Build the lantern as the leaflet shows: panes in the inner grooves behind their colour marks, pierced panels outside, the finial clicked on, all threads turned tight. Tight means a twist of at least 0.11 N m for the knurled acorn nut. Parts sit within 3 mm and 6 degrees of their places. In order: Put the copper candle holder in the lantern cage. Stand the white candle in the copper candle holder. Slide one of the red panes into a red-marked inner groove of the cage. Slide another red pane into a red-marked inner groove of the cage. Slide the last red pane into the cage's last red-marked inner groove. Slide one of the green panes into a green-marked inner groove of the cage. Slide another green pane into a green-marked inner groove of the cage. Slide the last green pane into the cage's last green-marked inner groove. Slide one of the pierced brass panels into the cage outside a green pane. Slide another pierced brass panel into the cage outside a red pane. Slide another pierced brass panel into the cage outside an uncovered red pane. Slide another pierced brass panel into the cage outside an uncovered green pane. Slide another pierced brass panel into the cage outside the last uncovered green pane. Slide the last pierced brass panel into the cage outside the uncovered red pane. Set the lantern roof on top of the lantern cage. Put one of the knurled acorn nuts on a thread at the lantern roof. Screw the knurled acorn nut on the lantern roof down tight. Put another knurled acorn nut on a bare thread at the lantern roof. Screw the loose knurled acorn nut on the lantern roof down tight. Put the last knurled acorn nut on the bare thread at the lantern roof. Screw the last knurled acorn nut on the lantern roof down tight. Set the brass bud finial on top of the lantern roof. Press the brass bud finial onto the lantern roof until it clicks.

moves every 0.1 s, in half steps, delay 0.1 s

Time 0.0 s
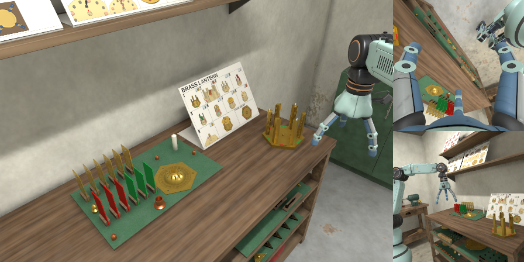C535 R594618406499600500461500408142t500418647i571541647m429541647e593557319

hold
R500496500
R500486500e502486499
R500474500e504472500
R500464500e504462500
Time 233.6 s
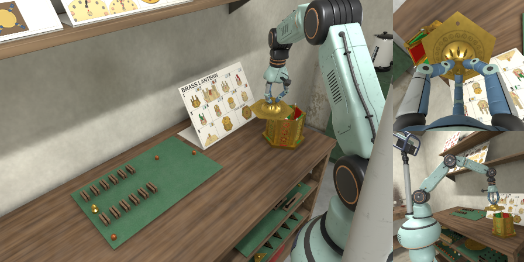C535 R569638502500600502404499528019t500483646i515509646m484510646e575542420

hold
R511498504
R524498509
R540498517
R552498523
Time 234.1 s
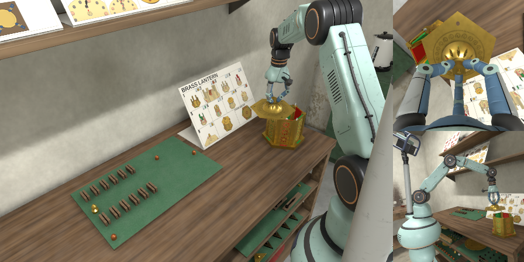C535 R572638503500600502404499528019t500483646i515509646m484510646e576543421

R559498524
R556500523
R551506521500500500500
R542512516
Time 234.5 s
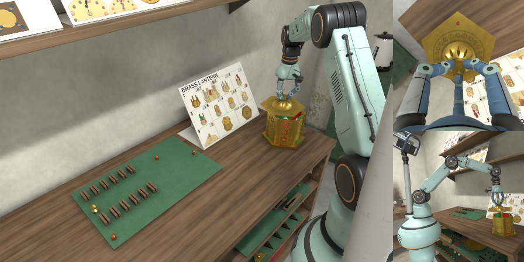C535 R584638508500600502404499528019t500483646i515509646m484510646e581547424

R525520511
R509522505
R502514499
hold
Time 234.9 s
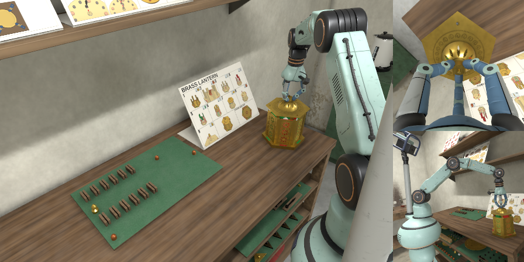C535 R590642511500600502404499528019t500483646i515509646m484510646e584551427

hold
hold
hold
R500502500
R500506500
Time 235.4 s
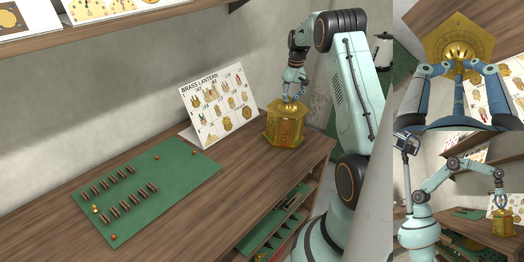C535 R590642511500600502404499528019t500483646i515509646m484510646e584550427

R500506500
R500504500
R500504500m529484480
R500504500
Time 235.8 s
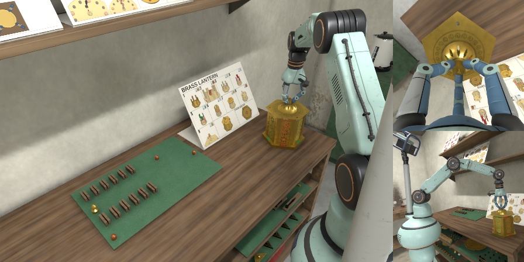C535 R590644511500600502404499528019t500483646i515509646m484510646e584551428

R500504500
R500504500
R499504498
R499504498
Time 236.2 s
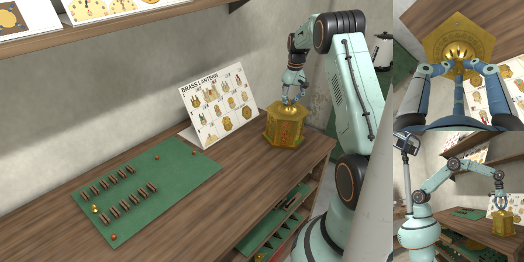C535 R590645511500600502404499528019t500484646i515509646m484510646e584552428

R500502500
R500504500
R500504500
R500504500
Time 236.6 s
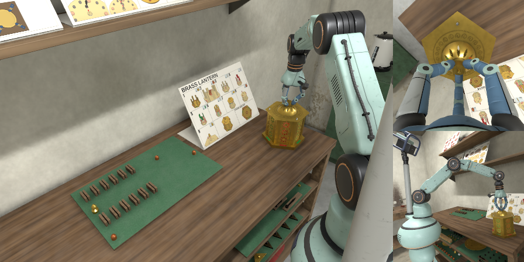C535 R590647511500600502404499528019t500484646i515509646m484510646e584552428

hold
Ri473487482
hold
hold
R500498500
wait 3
R500502500t500513493i482491490m519490489
Rt500502499i497498499m504498499
R500504500t500498500i501501500m499501500
Rt500497500i503502500m497502500
Rt500492500i506504500m494503500
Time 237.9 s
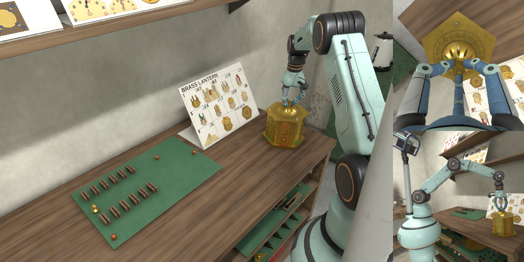C535 R590647511500600502404499528023t500481646i517510646m483511647e584552429

Rt500491500i507504500m493503500
Rt500494500i505502500m496501500
hold
hold
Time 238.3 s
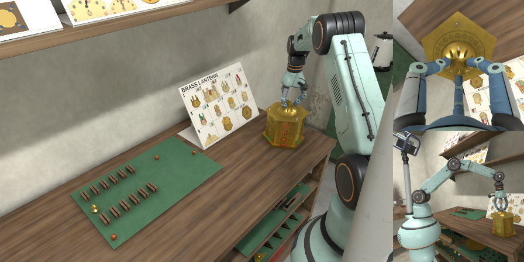C535 R590647511500600502404499528037t500473646i523514646m477514647e584552429

hold
R500494500
R500482500
R500466500
R500448500
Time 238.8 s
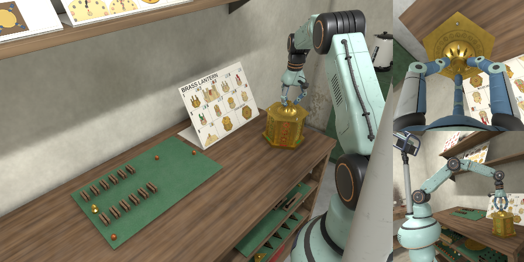C535 R590645511500600502404499528038t500473646i523514646m477514647e584552428

R493446494t500504500i496498500m504497500
R479462483
R458482470498498501500i496498500m504498500
R438504453498496501500m503499499
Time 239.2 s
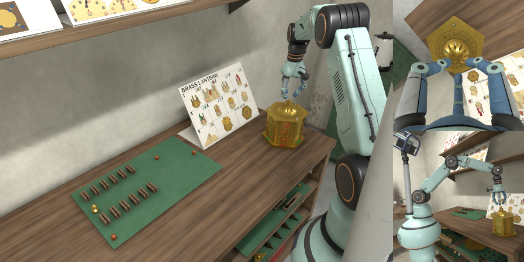C535 R587635508500600502404499528031t500476646i520512646m480511647e583547425

R421516441t500508497i490494495m511494495
R415520435500496500500t500501500i498498499m503499499
R414522433t500507498i491494496m509495496
R415522435498496501500t500498501i502501501m498501501
